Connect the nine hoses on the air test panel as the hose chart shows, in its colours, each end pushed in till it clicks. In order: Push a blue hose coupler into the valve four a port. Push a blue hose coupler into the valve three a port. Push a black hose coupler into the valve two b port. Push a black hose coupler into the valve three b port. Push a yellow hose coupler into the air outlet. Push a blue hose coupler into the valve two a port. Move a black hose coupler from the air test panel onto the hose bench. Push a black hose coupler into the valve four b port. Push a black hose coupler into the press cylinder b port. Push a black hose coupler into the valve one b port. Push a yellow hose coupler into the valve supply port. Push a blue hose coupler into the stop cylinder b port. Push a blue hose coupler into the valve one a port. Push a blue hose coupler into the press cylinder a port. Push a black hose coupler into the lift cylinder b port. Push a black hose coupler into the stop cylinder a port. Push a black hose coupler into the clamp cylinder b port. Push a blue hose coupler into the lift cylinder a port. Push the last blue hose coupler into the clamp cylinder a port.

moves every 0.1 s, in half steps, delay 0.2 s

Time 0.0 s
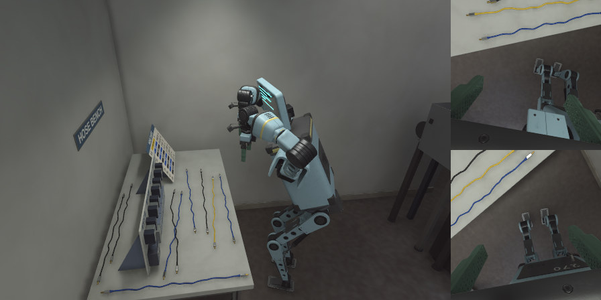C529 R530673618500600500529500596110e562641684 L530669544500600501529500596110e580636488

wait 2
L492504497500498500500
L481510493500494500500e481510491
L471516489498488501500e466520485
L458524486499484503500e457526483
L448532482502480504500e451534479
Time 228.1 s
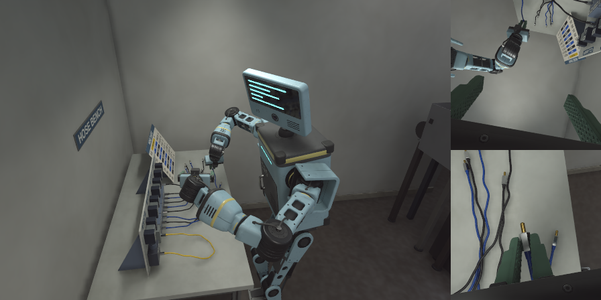C529 R483737616487587548596500527014e516664657 L475657487499532595400500499110e540658395

B497511554
B496512561
L502500499 B496512562
B496510555
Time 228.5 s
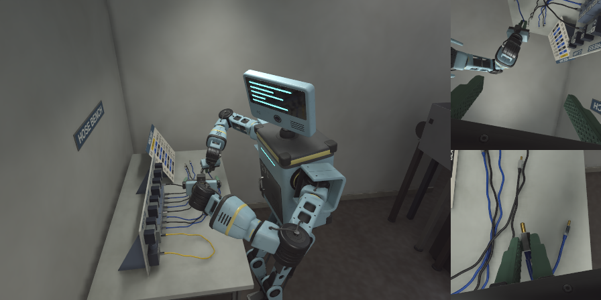C529 R473737596479587546591500541014e500664643 L484657467484532594401500483110e562658387

B497508542
B499505526
hold
hold
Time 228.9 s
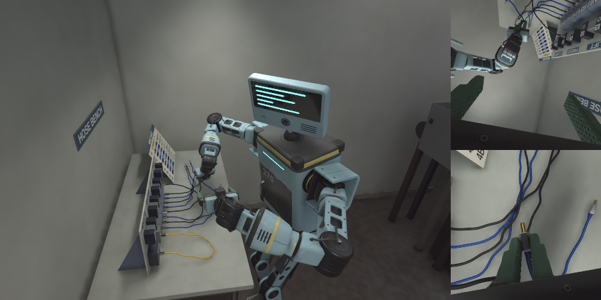C529 R467737579474587543585500552014e487664628 L495657452473531591404500471110e583658383

hold
hold
hold
hold
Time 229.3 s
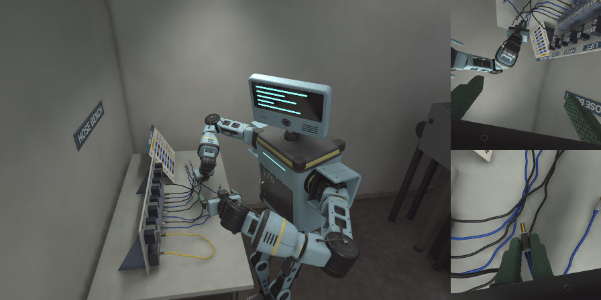C529 R467737579473587542585500553014e487664628 L495657452472532591404500471110e583658383

hold
hold
hold
hold
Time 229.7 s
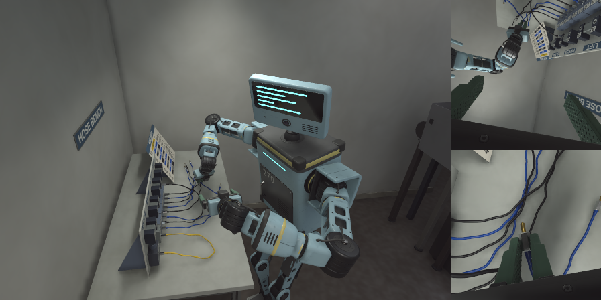C529 R467737578473587542585500553014e487664628 L495657452472532591404500471110e583658383

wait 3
R498494490500498500500
R497488475500494500500
R494472448500486500500
R490458425500476500500
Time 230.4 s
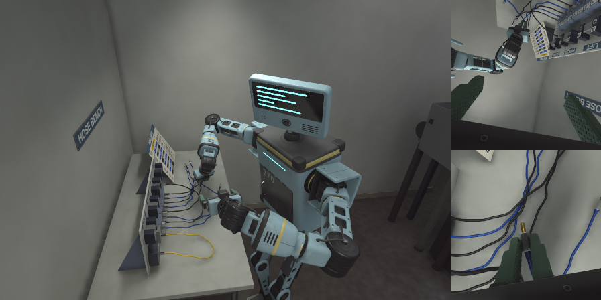C529 R466735576472587542584500555014e486664626 L495657452472532591404500471110e583658383

R487448405500468500500
R486444392500462500500
R483452382500460500500e461466410
R480464379500460500500
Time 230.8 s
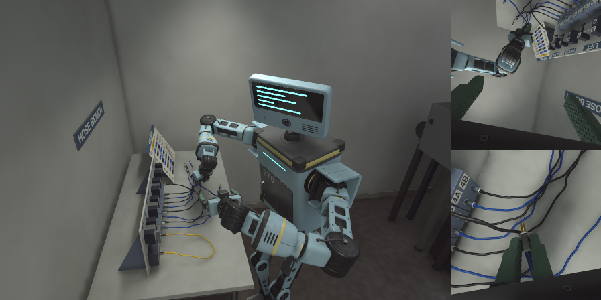C529 R463725556464587534569500572014e477659612 L495657452472532591404500471110e583658383

R474476376500462500500
R471488375500464500500
R467500372498462501500
R467506370498462501500
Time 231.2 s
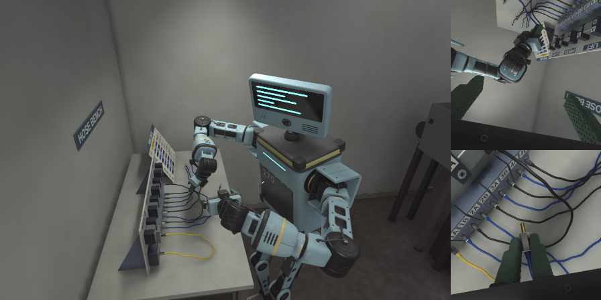C529 R457719526455587522543499590014e471655591 L495657452472532591404500471110e583658383

R465508371498460501500
R463510372498458501500
R460510375498456501500
R455510384498456501500
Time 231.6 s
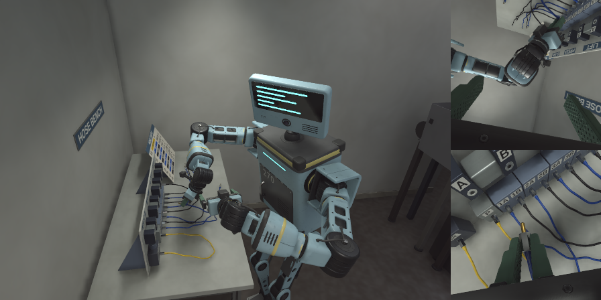C529 R450721501451587509518499598014e469656571 L495657452472532591404500471110e583658383

R453512403498460501500
R456514428498468501500
R466514459498480501500
R476510482498490501500
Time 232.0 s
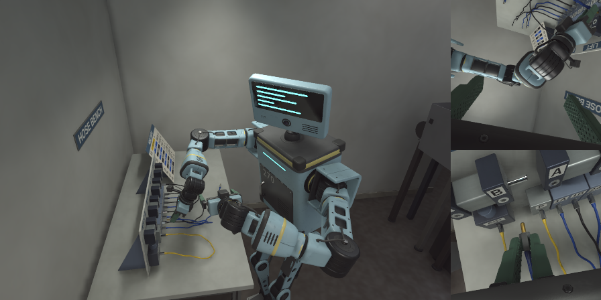C529 R441724480451587495489499599014e471659559 L495657452472532591404500471110e583658383

R489504494
R496502500
hold
R499502503500500500500
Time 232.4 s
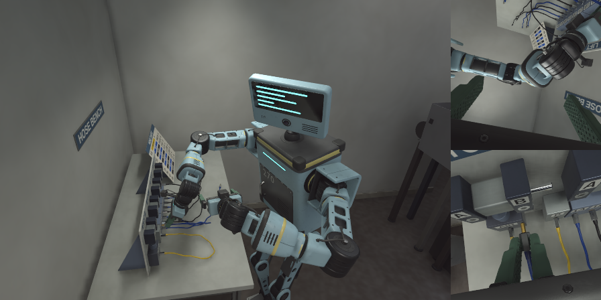C529 R438725478450587492485500599014e471660557 L495657452472532591404500471110e583658383

R498500501
R494500501
R488502503
R482502504
R478502504
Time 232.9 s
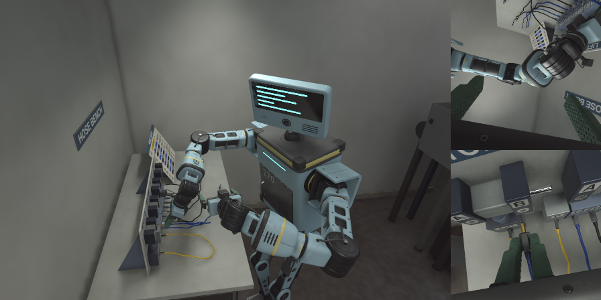C529 R437725478450587492485500599014e471660558 L495657452472532591404500471110e583658383

R476500500498498501500
R478500499
R479500498499500503500
R478500501500502504500
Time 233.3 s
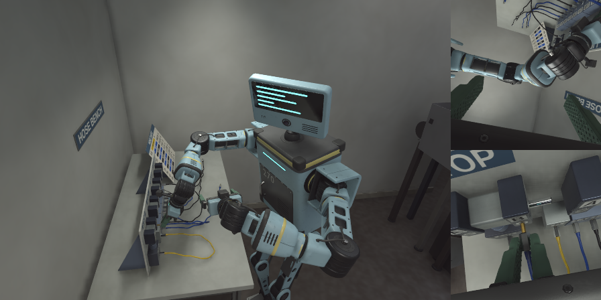C529 R432725478451586491484501599014e471661558 L495657452472532591404500471110e583658383

R474498501
R472498502500502504500
R470498503499502507500
R469498503
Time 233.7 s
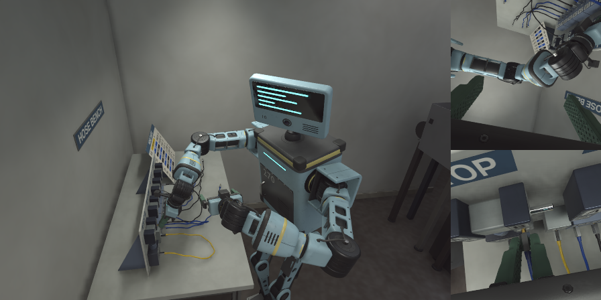C529 R430725478450586492484500599014e471661557 L496657452472532591404500471110e583658383

R476498505
R478498504
R490498502500502504500
R501500502500502500500
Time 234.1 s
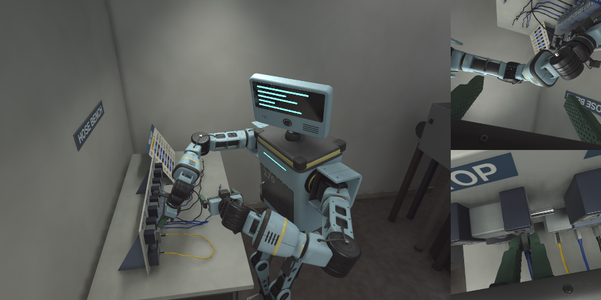C529 R429726478450586491484501599014e471662557 L496657452472532591404499471110e583658383

R504500500
hold
hold
R503500501502500499511
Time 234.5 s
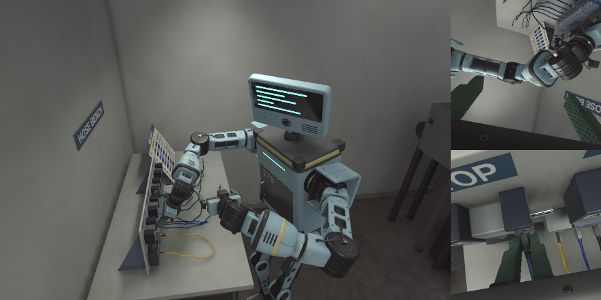C529 R429726478450586492484501599014e471661557 L495657452472532591404500471110e583658383

hold
R503498501
hold
R503496501
